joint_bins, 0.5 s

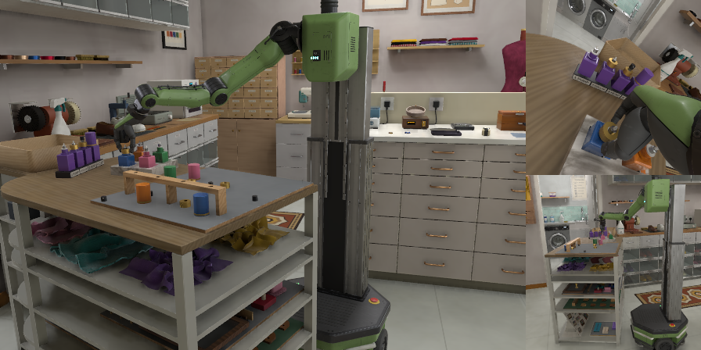R joints 32 42 55 -80 69, 504 -623 972, 0 0 -100, 1 -100 0, 21, tips 15 21 125, 15 72 126, 6 44 74, -10 40 66. Torso joints 825. Base. Camera 1714 593 1260, -86 -46 -24, -47 89 -2

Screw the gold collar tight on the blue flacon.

129 128 127 129 128 32 128 134 128 128 123 128 128 128 128 128 128 128 128 128 128 128
